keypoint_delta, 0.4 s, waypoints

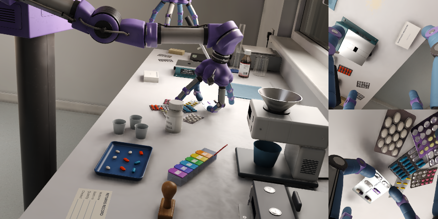R 188 450 1235, -14 98 15, -48 -20 85, 45, tips 0 -34 164, 130 0 169, 0 31 163, -131 0 169. L 65 247 1671, 0 100 0, -31 0 -95, 195, tips 0 110 179, 110 0 179, 0 -110 179, -110 0 179. Camera 478, 3 36 93, 100 -9 0

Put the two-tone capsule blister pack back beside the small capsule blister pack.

R500516506491497513502502487t500502500i500500500m500497498r500500500 L500500500
